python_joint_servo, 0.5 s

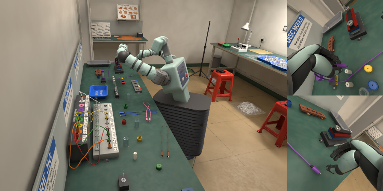R joints 101 73 -63 125 95 -114 135, 580 -185 91, 11 6 -99, 93 -37 8, 21, tips 13 22 105, 20 56 105, 6 56 105. L joints 135 46 -91 86 109 -74 71, 646 -5 158, -2 3 -100, -93 38 3, 6, tips 12 -30 104, 20 -48 105, 6 -48 105. Torso joints 71. Base. Camera -287 1552 747, 34 -82 -45, -91 -41 5
right.servo_j([1.756, 1.267, -1.094, 2.183, 1.650, -1.983, 2.352])
right.gripper.move(0.021)
right.move_thumb(0.013, 0.022, 0.105)
right.move_index(0.020, 0.056, 0.105)
right.move_middle(0.006, 0.056, 0.105)
left.servo_j([2.351, 0.806, -1.596, 1.498, 1.907, -1.287, 1.239])
left.gripper.move(0.006)
left.move_thumb(0.012, -0.030, 0.104)
left.move_index(0.020, -0.048, 0.105)
left.move_middle(0.006, -0.048, 0.105)
torso.move(0.071)
base.move(0.000, 0.000, 0.000)

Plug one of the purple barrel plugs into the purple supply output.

right.servo_j([1.769, 1.267, -1.109, 2.147, 1.740, -1.998, 2.325])
right.gripper.move(0.022)
right.move_index(0.020, 0.057, 0.105)
left.servo_j([2.354, 0.827, -1.595, 1.539, 1.875, -1.294, 1.190])
left.gripper.move(0.000)
left.move_thumb(0.014, -0.039, 0.101)
left.move_index(0.019, -0.043, 0.103)
left.move_middle(0.005, -0.043, 0.103)
